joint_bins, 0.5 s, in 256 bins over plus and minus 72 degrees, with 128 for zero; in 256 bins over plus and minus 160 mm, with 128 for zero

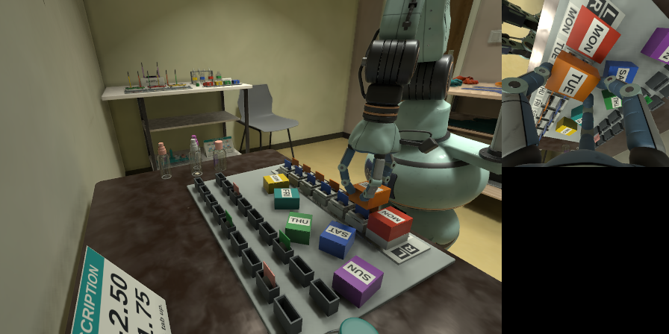R joints -39 15 130 -13 27 35, 286 231 109, 6 1 -100, 97 25 6, 53, tips 0 -58 148, 17 16 148, -17 16 148. Torso joints 287. Base. Camera 607 656 376, -17 -90 -40, -98 19 -3

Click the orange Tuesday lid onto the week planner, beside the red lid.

128 134 127 126 124 130 68 128 128 128 128 128 128 128 128 128 128 128 128 128
